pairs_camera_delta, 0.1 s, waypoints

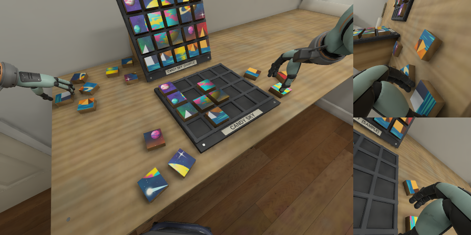R 305 -112 391, 3 62 79, 7 -79 61, 61, tips 12 2 104, 18 76 106, 3 76 106. L -412 -81 459, -14 34 93, -88 39 -27, 56, tips 13 -4 105, 17 -73 105, 4 -72 106. Base. Head 4 32. Camera 333, -3 -61 -79

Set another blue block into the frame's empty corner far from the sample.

R: position x=+1 y=-10 z=+8 rotation rx=+0.0 ry=+0.6 rz=+0.7 grip=+1 thumb thumb_x=+0 thumb_y=+1 thumb_z=+0 index index_x=+0 index_y=+0 index_z=+0 middle middle_x=+0 middle_y=+0 middle_z=+0 | L: position x=+0 y=+7 z=+10 rotation rx=-0.4 ry=+0.3 rz=+0.4 grip=-10 thumb thumb_x=+0 thumb_y=-4 thumb_z=+0 index index_x=+0 index_y=+6 index_z=+0 middle middle_x=+0 middle_y=+6 middle_z=+0 | base forward=+0 left=+1 turn_left=-0.1 | head pan=-0.9 tilt=-1.0
